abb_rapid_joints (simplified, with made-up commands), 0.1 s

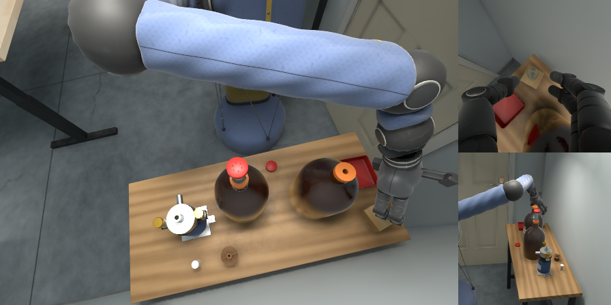R joints 117 5 -104 93 -54 4 -135, 801 305 182, 35 38 -86, 76 -65 1, 57, tips 0 -40 177, 15 39 178, -15 39 178. Torso joints 467. Base. Camera 873 -78 753, -39 -6 -92, 5 99 -9
MoveAbsJ [116.9,4.6,-103.8,93.0,-53.8,4.3,-134.9], v10, fine, tool0;
g_MoveTo 56.5;
Set_thumb [0.0,-40.1,176.6];
Set_index [15.2,38.6,178.4];
Set_middle [-15.2,39.2,178.3];
Set_torso [466.9];
Set_base [0.0,0.0,0.0];

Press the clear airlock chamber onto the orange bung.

MoveAbsJ [115.5,3.2,-104.7,91.6,-54.3,5.3,-135.6], v200, fine, tool0;
Set_thumb [0.0,-39.9,176.7];
Set_index [15.2,38.3,178.4];
Set_middle [-15.2,38.9,179.0];
Set_torso [467.8];
